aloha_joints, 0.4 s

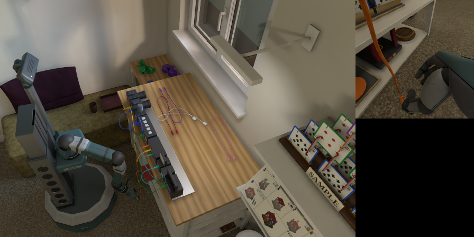R joints 28 98 97 -53 60, 450 -165 231, 48 34 -81, 28 -93 -22, 17, tips 17 24 106, 17 69 108, 6 44 74. Torso joints 369. Base. Camera 392 -1234 2351, 21 63 -75, 96 -28 4
[0.487, 1.705, 1.688, -0.924, 1.048, 0.18, 0.017, 0.024, 0.106, 0.017, 0.069, 0.108, 0.006, 0.044, 0.074, 0.369, 0.000, 0.000, 0.000]

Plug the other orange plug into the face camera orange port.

[0.489, 1.697, 1.699, -0.926, 1.046, 0.18, 0.017, 0.025, 0.106, 0.017, 0.069, 0.108, 0.006, 0.043, 0.074, 0.358, 0.000, 0.000, 0.000]
